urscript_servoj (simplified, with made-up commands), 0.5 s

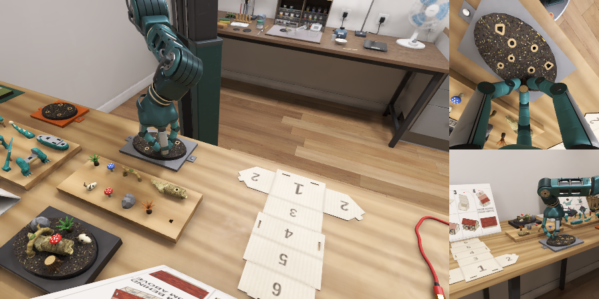R joints -85 25 63 -34 -110 -59, 172 388 40, 0 0 -100, -75 66 0, 14, tips 0 -16 152, 12 7 152, -13 7 152. Torso joints 827. Base. Camera 307 887 477, -42 -62 -66, -85 52 5
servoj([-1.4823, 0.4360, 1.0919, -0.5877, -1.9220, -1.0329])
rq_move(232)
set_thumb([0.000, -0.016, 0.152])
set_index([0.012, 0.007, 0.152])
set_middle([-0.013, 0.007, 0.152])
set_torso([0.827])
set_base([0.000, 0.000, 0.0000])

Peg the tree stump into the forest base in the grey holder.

servoj([-1.4824, 0.4367, 1.0866, -0.5869, -1.9177, -1.0307])
rq_move(217)
set_thumb([0.000, -0.019, 0.152])
set_index([0.017, 0.010, 0.153])
set_middle([-0.017, 0.010, 0.152])
set_base([0.000, 0.000, 0.0003])
